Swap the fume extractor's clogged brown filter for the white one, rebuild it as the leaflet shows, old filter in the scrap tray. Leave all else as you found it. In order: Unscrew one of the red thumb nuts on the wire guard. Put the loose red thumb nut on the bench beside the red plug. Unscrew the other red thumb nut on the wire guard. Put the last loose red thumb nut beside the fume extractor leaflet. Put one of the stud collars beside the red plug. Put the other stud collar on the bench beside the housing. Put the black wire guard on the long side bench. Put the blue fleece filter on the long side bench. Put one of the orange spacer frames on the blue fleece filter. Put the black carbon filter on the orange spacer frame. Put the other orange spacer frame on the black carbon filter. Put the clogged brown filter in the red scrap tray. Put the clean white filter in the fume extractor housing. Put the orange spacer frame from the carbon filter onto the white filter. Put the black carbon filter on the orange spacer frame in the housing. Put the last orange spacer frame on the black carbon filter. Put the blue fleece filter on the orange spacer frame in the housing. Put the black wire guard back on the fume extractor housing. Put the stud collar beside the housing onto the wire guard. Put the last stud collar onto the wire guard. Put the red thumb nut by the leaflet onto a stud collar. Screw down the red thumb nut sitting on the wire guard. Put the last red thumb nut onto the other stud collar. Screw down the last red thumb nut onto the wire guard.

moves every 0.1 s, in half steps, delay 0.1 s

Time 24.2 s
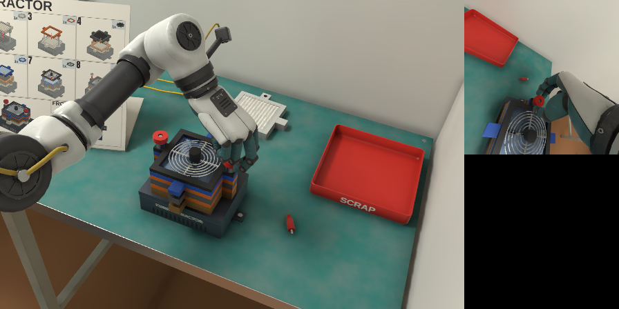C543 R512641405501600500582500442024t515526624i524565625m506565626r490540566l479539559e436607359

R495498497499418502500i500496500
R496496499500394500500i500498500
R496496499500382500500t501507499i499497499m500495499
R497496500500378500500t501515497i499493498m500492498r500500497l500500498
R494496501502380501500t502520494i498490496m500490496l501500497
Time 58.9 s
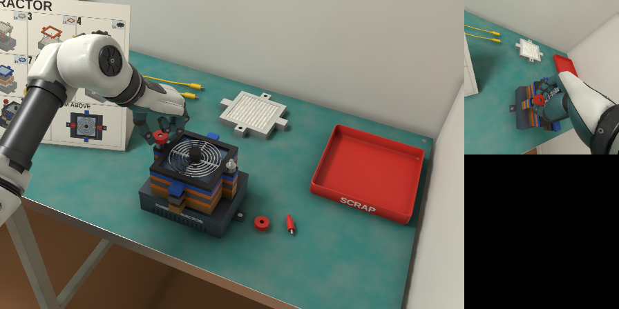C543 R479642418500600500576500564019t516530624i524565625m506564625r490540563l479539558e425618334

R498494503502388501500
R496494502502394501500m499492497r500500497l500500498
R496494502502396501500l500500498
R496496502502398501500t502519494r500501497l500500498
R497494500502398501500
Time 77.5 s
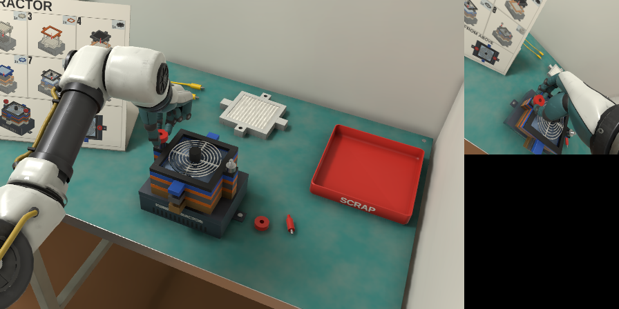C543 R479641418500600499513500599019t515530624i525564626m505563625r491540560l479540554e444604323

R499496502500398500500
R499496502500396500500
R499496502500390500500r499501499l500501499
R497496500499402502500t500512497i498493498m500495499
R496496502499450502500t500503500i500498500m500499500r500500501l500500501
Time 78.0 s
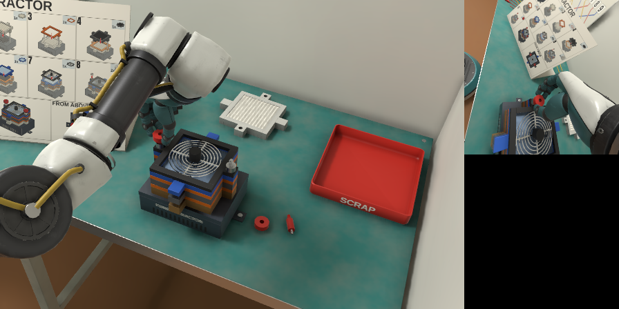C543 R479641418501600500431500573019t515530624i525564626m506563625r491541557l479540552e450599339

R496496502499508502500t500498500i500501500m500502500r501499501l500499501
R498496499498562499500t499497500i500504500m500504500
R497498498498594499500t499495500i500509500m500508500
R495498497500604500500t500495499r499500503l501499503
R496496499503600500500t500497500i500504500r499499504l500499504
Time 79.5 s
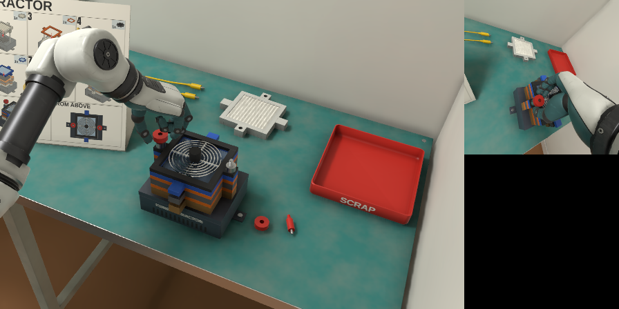C543 R479641418499600501593500536028t515525625i524568626m507569625r490540565l479539559e419620343

R497496500498560499500t500505500i500493500m500495500
R498498499498508499500t501500500i500498499m500495500
R498498499498460499500t501504499i499496499m500498500
R497498498498418499500t502512497i499493498m499496498r500500498l500500499
R497496498498394499500t501521494i498490497m499494497r500500497l500500497
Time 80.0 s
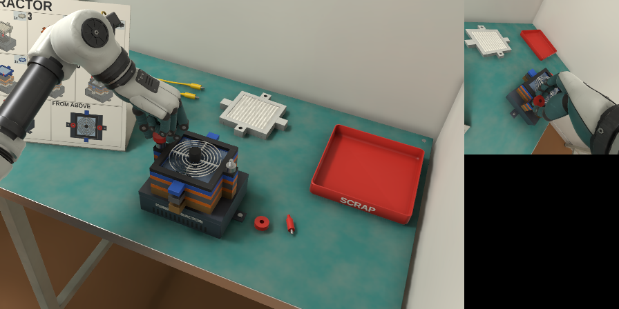C543 R479641418500600501600500503022t515527625i524563626m507564626r490540566l479539559e414620353

R497496498500384500500t501522493i498489496m499493496
R498496499500382500500t500522493i498487496m500491497r500500497
R498496499500386500500r500500497l501501498
R498496499500388500500l501501498
R498496499502390501500i498488496r500500497l501501498
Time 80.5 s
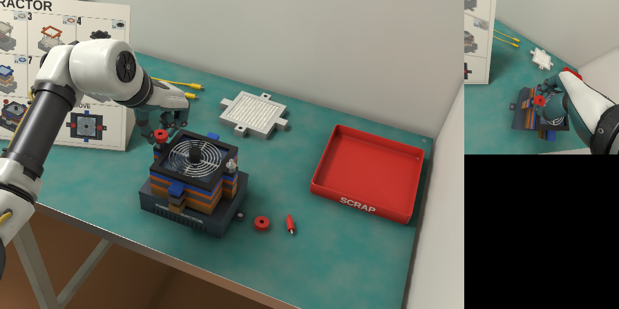C543 R479641418500600499556500583018t516529625i524562626m506564625r490540562l479539556e433613328

R500494500502394501500m500491496l500500498
R500492500502398501500r500501497l500500498
R500492500500398500500
R499490502500398500500l500501498
R499490502500392500500
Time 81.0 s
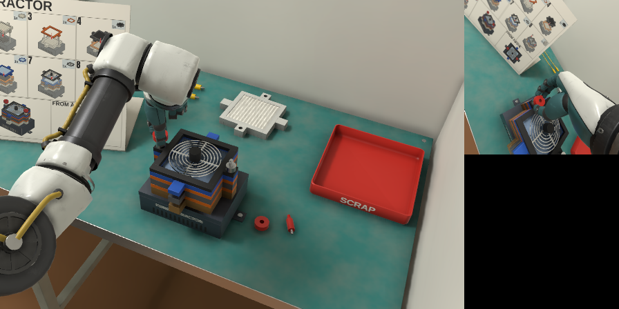C543 R479641418501600500471500596018t515529624i525562626m507564625r490541558l479540553e449600327

R499490502499390502500r499501499
R498490503500416503500
R498492503500456503500
R497494500t503521493r500501499l500501499
hold
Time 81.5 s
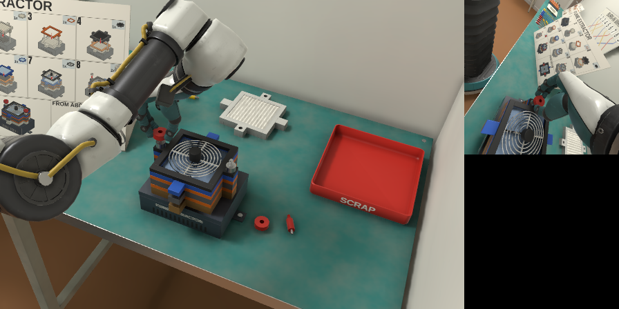C543 R479640418500600500414499551018t514529624i525561626m507564625r490542557l479541551e450598349

hold
R499480502
R496466502
R487458498500506497500
R470464491498512499500
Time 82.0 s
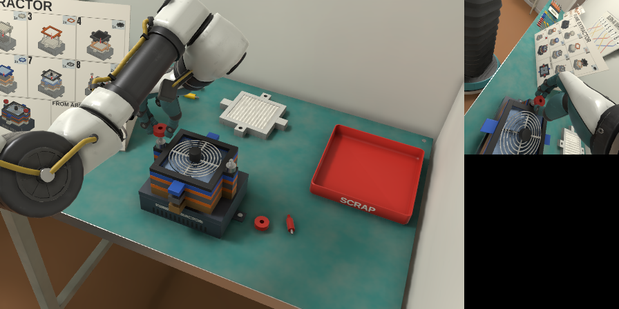C543 R479637418500600501414499550018t514530624i525561626m507565625r490542556l478542551e451597349

R447474484500522500500
R428482480502532501500
R416486477500538500500
R413486477500538500500
R409486479502538501500t505521493m499490496r500501500
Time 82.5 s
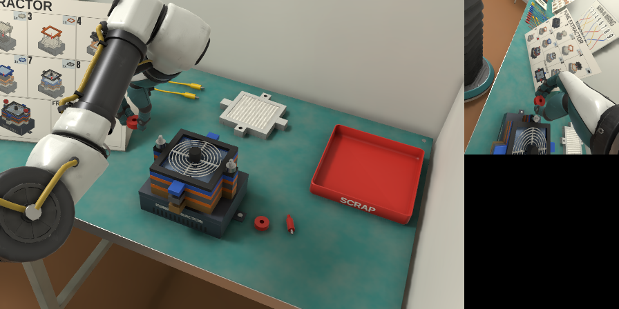C543 R466631415501600500426501567018t514530624i525561626m507565625r490542556l478542551e452597331

R411488480500538503500
R414490483500540503500
R424494490500540500500
R436500496500540500500
R449506503500538500500
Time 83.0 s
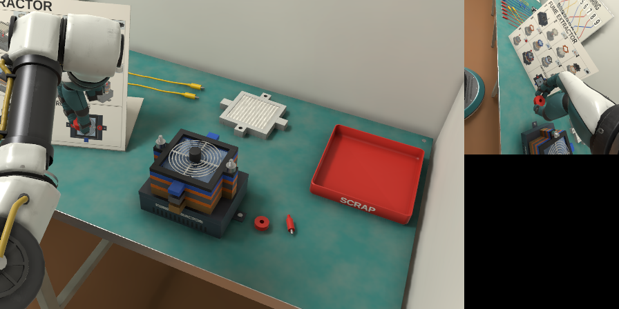C543 R446629410501600500452500588018t515530624i525561626m506564625r490543556l478542551e449596313

R463512508500538500500
R474518516500540500500
R488524523500540500500
R501530530500540500500
R518538537498538499500
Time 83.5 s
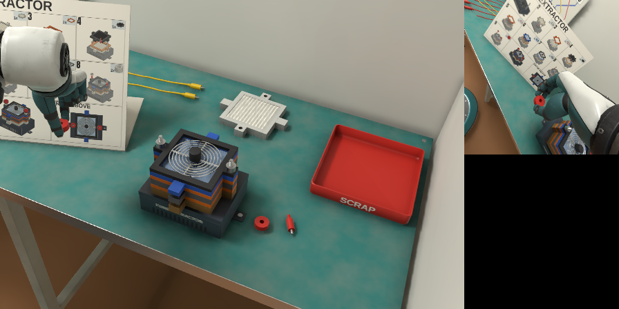C543 R437633412500600501484499599018t515530624i525561626m506564625r490543556l478542551e424616318

R530546544498538499500
R544552551498540499500
R554556558500540500500
R562558561501538498500
R565562564500538497500
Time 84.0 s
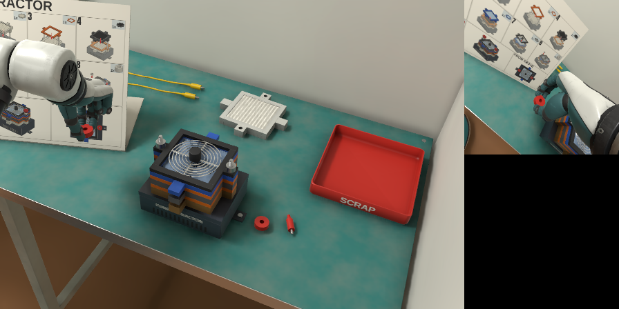C543 R446644423499600500518500598018t515530624i525561626m506564625r490543556l478542551e409623333

R565560564500538497500
R563558563501538498500
R560554557501536498500
R551550549501530498500
R534554532500520497500
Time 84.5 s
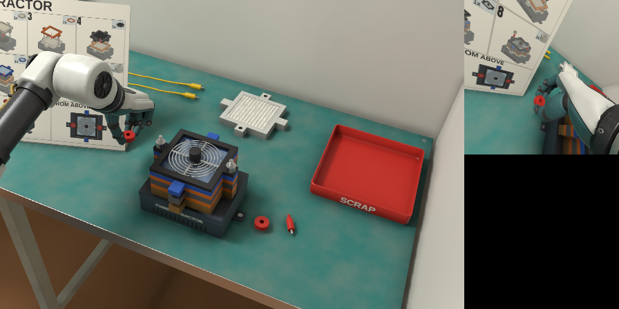C543 R461660438499600500548501588018t515530624i525561626m506564625r490543556l478542551e408622350

R517560514
R503552502
R501534498502502497500t502516495i498491497m500493497
R500516497t501505499i499497499m500497499
Rt500499500i500501500m500501500
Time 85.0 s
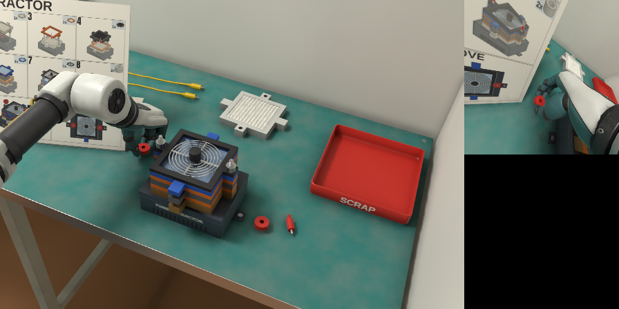C543 R466673442500600500556500583018t515529624i525561626m506564625r490543556l478542551e408621356

R498500499t500497500i500503500m500503500
Rt500496500i500505500m500505500
Rt501491499i500513499m500511500r500498503l500498504
Rt500493499i499510499m500507500r500499503l500499503
Rt500496500i499506500r500498507l501498506
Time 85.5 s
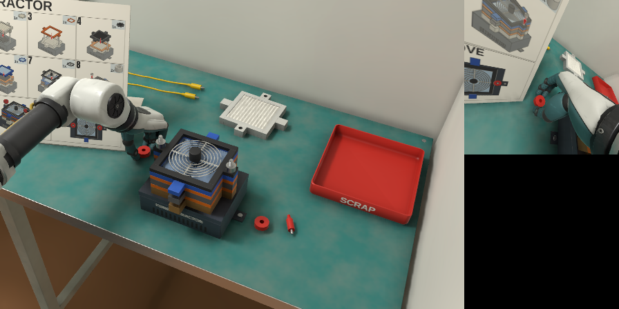C543 R466674442500600500557500582030t515524625i525568626m507570625r490543557l478542551e408621356

R500494500r500500504l500499503
R498482499r500499503l500500503
R498462499t500506500i500495500m500495500r500499504l500499504
R501438491i500494500
R507416483m500495500
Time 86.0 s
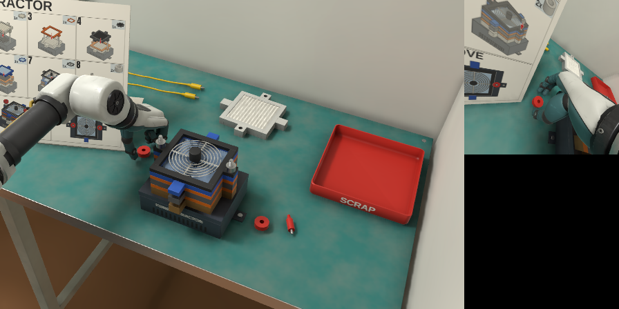C543 R466671442500600500557500582037t515521625i524573626m507573625r490541563l478540557e408621355

R514404470i500498500m500499500l501500500
R520402462t501507498i499496499m500497499r500500499l501501498
R524402453t500503500i500498500m500499500r499500500l501500500
R526406447t500499500i500501500r500500501
R531416439i500502500r500500501l500500501
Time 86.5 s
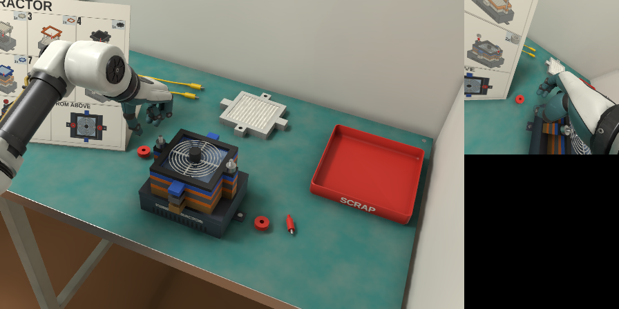C543 R470649435501600501557499582023t515529623i523566625m507568625r490540565l479539559e416620348

R536434432
R534456436t500499500
R524480449
R512514469
R504540488
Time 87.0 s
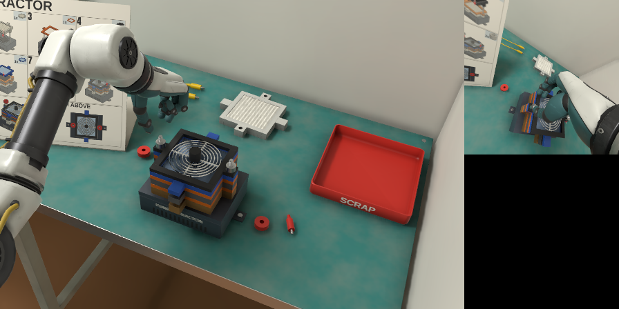C543 R478635420501600500557499582027t515526624i523568625m507568625r490540566l479539560e434613330

R498546499
R498534503t500504500i500496500m500495500
R499518502
R499508502t500504500m500495500
R500502500500500500500t500504500i500496500m500495500
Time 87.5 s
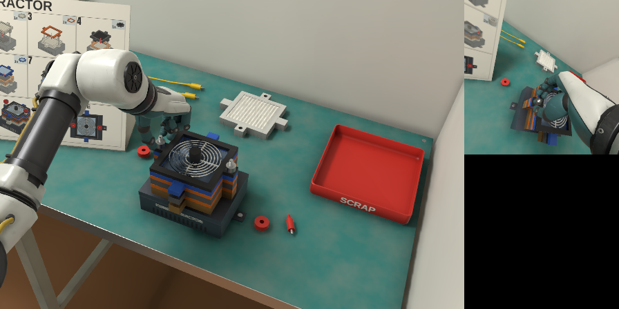C543 R479644418500600500556500583022t515528624i523565625m507565625r490540566l479539560e431614328

R497500500i500496500m500495500
Rt500503500i500496500m500495500
R497498500t500503500i500496500m500495500
Rt500504500i500496500m499500500
Rt500499500i500495500
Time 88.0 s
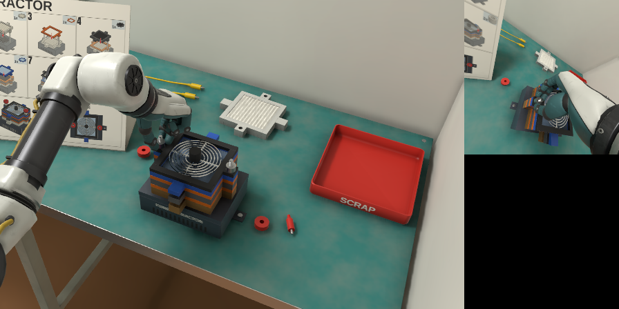C543 R479645418500600500556500583012t515532624i523560625m507559626r490540566l479539560e431614328

Rt500503499i500499500m500497499
Rt501508497i499497498m500494498r500500498l500500498
Rr500500497
R499498502t501510497l501500497
Ri499496499m500495498r500500497
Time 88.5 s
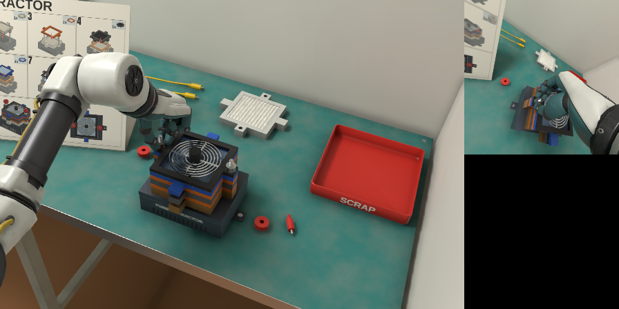C543 R479645418500600500556500583010t515533624i523558625m506558625r490540565l479539558e431614328

Rr500500497l501501497
hold
Rr500500497l500500498
Rr500500497l500500498
R497488500
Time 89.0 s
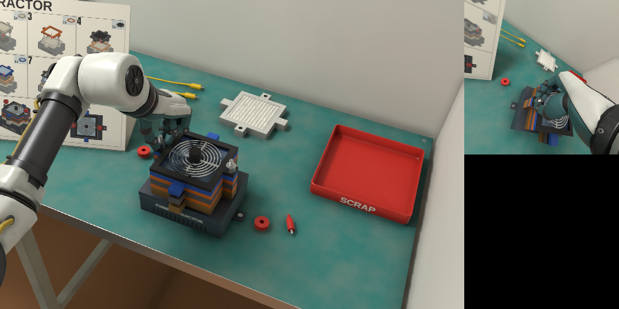C543 R479645418500600500556500583009t516533624i523558625m506557625r490540560l479540554e431614328

R497472500t500509498r500501497l500501498
R500452500
R503436500
R525438493r499501499l500501499
R553452484
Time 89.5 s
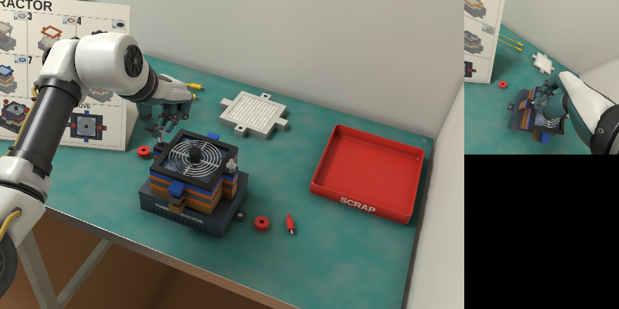C543 R480636418500600500557500582009t515533624i523558625m506558625r490541557l479541552e435612327

R583466473
R599470468r500502499
R605478460
R603492456
R594516447t500511496m499494497
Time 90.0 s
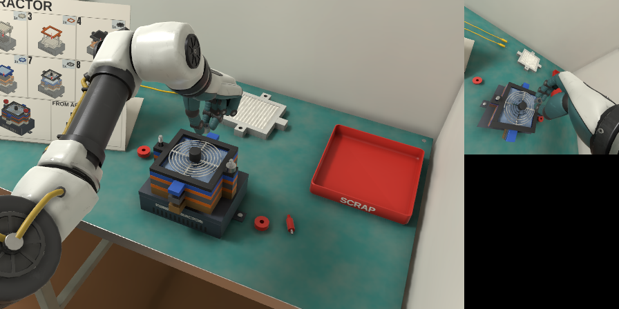C543 R502629410500600500556500583009t515533624i523558625m506558625r490543556l478542551e453594319

R584538442t501513496i500495498m499493497
R571562435
R558574436i499494498
R548582436
R545584437
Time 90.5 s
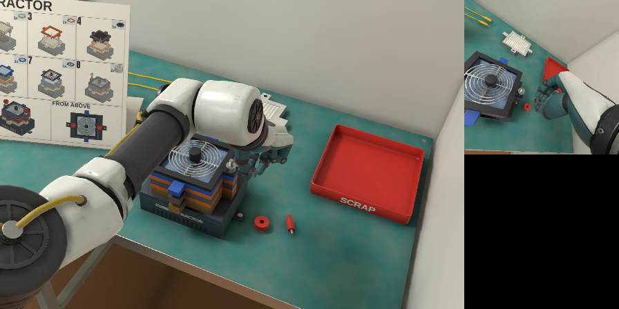C543 R521642395500600500556500583008t516535624i524559625m505557625r490543556l478542551e458584313

R544588438
R542588444
R530588458
R515590479
R501572496
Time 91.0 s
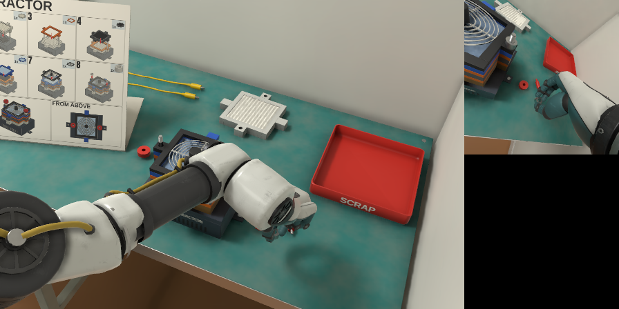C543 R532665382500600500556500583008t516535624i524559625m505557625r490543556l478542551e455592318

R496550502t500511497
R497522500t500505499i499497499m500497499
R496508502t500499500i500501500m500501500
R496500499t500498500i500503500m500502500
Rt500496500i500505500m500504500
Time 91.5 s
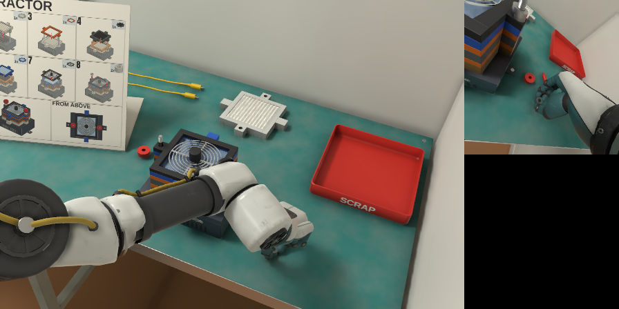C543 R532674382500600500556500583010t516533624i524560625m505558625r490543556l478542551e452597328

Rt500490500i500509500m500512500r500499502l500499501
Rt499488500i500510500m500513500r500499504l501497503
Rt499487500i500509500m501512499r500497505l501498505
Rt499490501i500507501m501508500r500499506
R496488499t500494501i500505500m501504500r500498505l500500505
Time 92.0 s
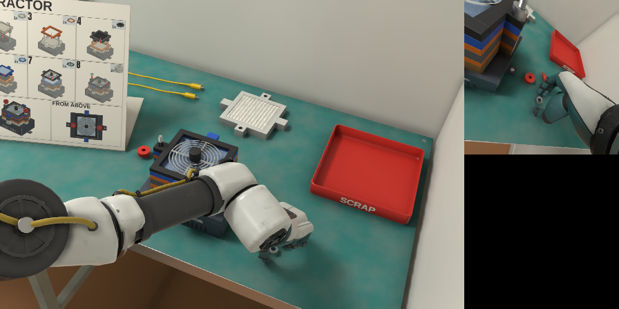C543 R532675382500600500556499583032t515523623i523570625m506572625r490541560l479539555e452597328

R494474501t500504500i500501500m500499500r500500504
R492446504t501513498i500495499m500494499r500500501l500500501
R487420511t501518497i499491499m500491499r500500497l501500497
R477402523t500501501i500497501m500496501r500500501l500500501
R464400536t500498501i500501501m500500501
